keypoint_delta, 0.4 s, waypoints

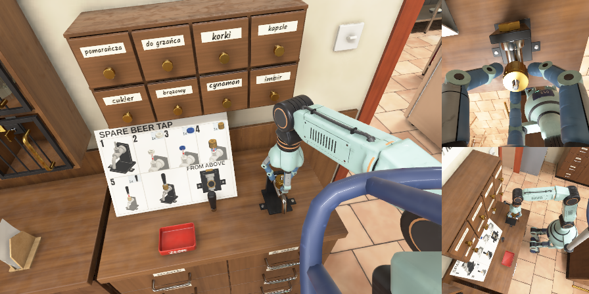R 145 613 477, -1 100 0, 87 1 -49, 40, tips 0 -28 146, 24 14 147, -24 14 146. Base. Camera 746, -4 69 72, 100 6 0

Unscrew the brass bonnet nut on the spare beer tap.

R500500500507500495493500506t500504500i496497500m504498500
